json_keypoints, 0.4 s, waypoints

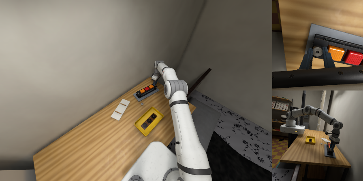R 582 530 963, -1 -1 -100, -99 -13 1, 23. Base. Head 45 50. Camera -22 204 1633, 46 45 -76, 71 -71 0
{"arm": {"points": [582.7, 531.5, 1083.0, 603.2, 532.8, 962.8, 560.5, 527.2, 963.2]}, "base": [0.0, 0.0, 0.000], "head": [0.783, 0.871]}

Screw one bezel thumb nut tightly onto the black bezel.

{"arm": {"points": [582.4, 532.1, 1082.6, 594.6, 518.8, 962.7, 570.0, 542.9, 962.5]}, "base": [0.2, 0.0, 0.000]}
